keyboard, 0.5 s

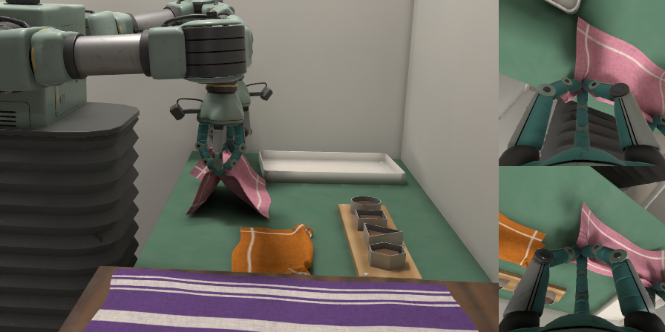R -47 340 1344, -1 100 0, 6 0 100, 2, tips 0 -9 144, 7 4 143, -8 5 143. L -34 339 1535, 1 100 -1, 83 -1 -55, 4, tips 0 10 145, 8 -5 144, -9 -5 144. Base. Camera 433, 1 24 97, 100 -3 0

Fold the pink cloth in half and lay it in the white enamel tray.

R> d29 s1 x2 L> d29 s2 x4
